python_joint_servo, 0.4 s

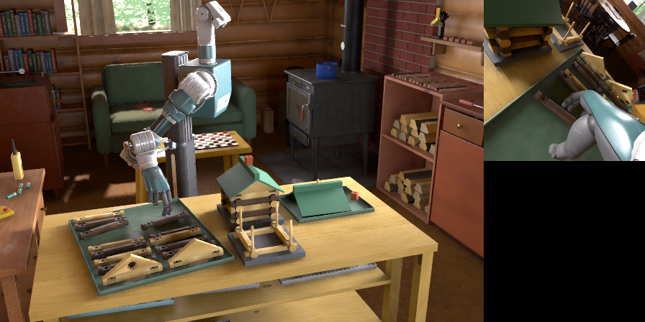R joints -41 20 82 117 57 -94 -14, 88 -561 63, -18 14 -97, 80 -55 -23, 74, tips 15 2 124, 24 91 125, 6 92 126, -10 40 66, -22 39 60. Torso joints 684. Base. Camera 911 -2020 810, -32 89 -34, 94 33 -2
arm.servo_j([-0.709, 0.342, 1.426, 2.040, 0.988, -1.643, -0.241])
arm.gripper.move(0.074)
arm.move_thumb(0.015, 0.002, 0.124)
arm.move_index(0.024, 0.091, 0.125)
arm.move_middle(0.006, 0.092, 0.126)
arm.move_ring(-0.010, 0.040, 0.066)
arm.move_little(-0.022, 0.039, 0.060)
torso.move(0.684)
base.move(0.000, 0.000, 0.000)

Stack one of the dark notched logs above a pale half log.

arm.servo_j([-0.699, 0.335, 1.429, 2.044, 0.987, -1.625, -0.247])
arm.gripper.move(0.070)
arm.move_thumb(0.015, 0.007, 0.124)
arm.move_index(0.024, 0.088, 0.125)
arm.move_middle(0.006, 0.089, 0.125)
arm.move_little(-0.021, 0.039, 0.059)
